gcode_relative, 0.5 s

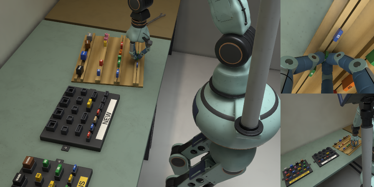R 339 -144 46, 0 0 -100, 98 18 0, 0, tips 0 -13 145, 5 2 145, -5 3 146. Base. Camera 150 1034 864, 10 -75 -65, -98 -19 7

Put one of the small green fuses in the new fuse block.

G91 G1 X7.6 Y52.7 Z38.2 A-1.0 B0.9 C27.7 S37.7
